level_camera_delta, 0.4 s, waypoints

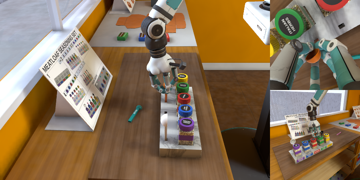R 95 555 886, 18 98 -2, -98 18 8, 5, tips 0 -11 146, 12 -4 146, 6 8 146, -6 8 146, -11 -4 146. Base. Camera 660, -2 53 85, 100 4 0

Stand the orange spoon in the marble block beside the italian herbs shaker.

R500503500500500500495t500503496i493501495m496495495r504494494l507502494 B500500500
